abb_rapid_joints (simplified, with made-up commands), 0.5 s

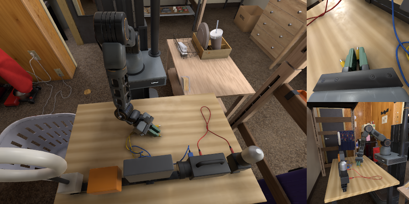R joints 11 45 122 -74 -55 -165, 502 68 23, 49 71 -51, 82 -57 -1, 11. Torso joints 419. Base. Camera 785 2 667, -59 11 -80, 18 98 0
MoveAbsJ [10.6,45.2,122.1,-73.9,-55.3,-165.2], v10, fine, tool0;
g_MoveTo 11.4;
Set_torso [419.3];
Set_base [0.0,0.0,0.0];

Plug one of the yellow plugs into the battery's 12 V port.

MoveAbsJ [10.6,42.2,123.2,-75.2,-54.8,-162.9], v30, fine, tool0;
g_MoveTo 0.0;
